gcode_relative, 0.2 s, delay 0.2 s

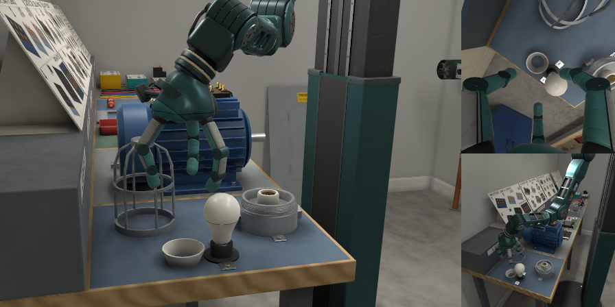R 428 315 146, 1 0 -100, -100 1 -1, 83, tips 0 -50 152, 43 25 152, -44 25 152. Base. Camera 669 1008 387, -40 -88 -27, -91 41 2

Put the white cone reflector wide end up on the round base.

G91 G1 X0.0 Y0.0 Z0.0 A0.0 B0.0 C0.0 S83.9
